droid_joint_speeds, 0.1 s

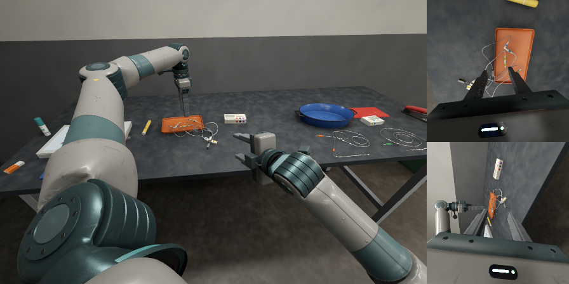R joints 59 -8 -70 108 -150 63 124, 480 370 1011, 31 86 -41, -16 -37 -91, 60. L joints 113 75 -112 61 95 -93 -35, 526 765 967, 0 0 -100, 34 94 0, 60. Torso joints 651. Camera 111 70 1389, 52 60 -61, 76 -65 0

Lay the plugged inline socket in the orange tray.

done
